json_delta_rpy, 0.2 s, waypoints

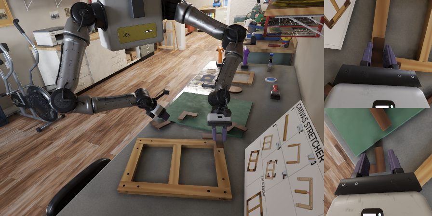R 266 0 74, -5 61 -79, 100 9 0, 48. L 574 91 73, 48 -40 -78, -64 -77 0, 29. Camera 1041 -433 615, -76 42 -49, 52 85 -8

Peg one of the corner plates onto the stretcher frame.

{"right": {"position": {"x": 0.1, "y": -0.7, "z": -2.1}, "rotation": {"roll": 0.1, "pitch": 0.1, "yaw": 0.0}}, "left": {"position": {"x": -1.3, "y": 0.2, "z": -11.3}, "rotation": {"roll": 0.0, "pitch": 0.0, "yaw": 0.1}, "grip": 0.00}}
